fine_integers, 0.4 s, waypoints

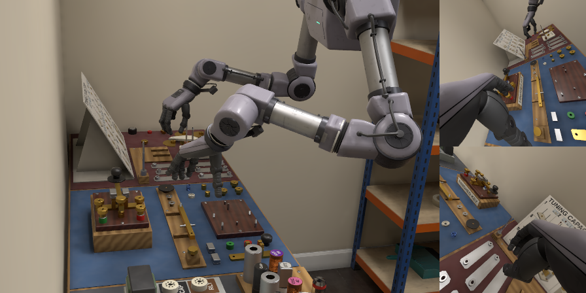R 446 -280 146, 4 3 -100, 86 51 5, 26, tips 15 26 124, 22 67 125, 5 67 125, -11 40 66, -27 38 59. L 368 288 210, 3 -4 -100, -64 77 -5, 96, tips 15 12 123, 26 -105 124, 5 -106 125, -16 -106 122, -40 -102 103. Base. Camera 398 1439 721, -6 -94 -34, -100 4 5
44648,-28005,14644,15352,27097,695,2608,1472,2609,12435,2231,6749,12515,500,6685,12540,-1128,3977,6568,-2711,3788,5905,36765,28803,20995,-10639,29377,-777,9600,1503,1199,12308,2592,-10543,12443,500,-10620,12530,-1612,-10634,12168,-3972,-10203,10318,0,0,0

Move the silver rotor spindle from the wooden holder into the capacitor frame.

55286,-18383,16176,11159,29101,791,2599,1482,2606,12433,2222,6755,12513,500,6691,12538,-1134,3976,6577,-2738,3782,5914,36883,28906,21046,-10634,29367,-774,9600,1501,1198,12309,2592,-10543,12443,500,-10620,12530,-1612,-10634,12168,-3972,-10203,10318,13,-8,0
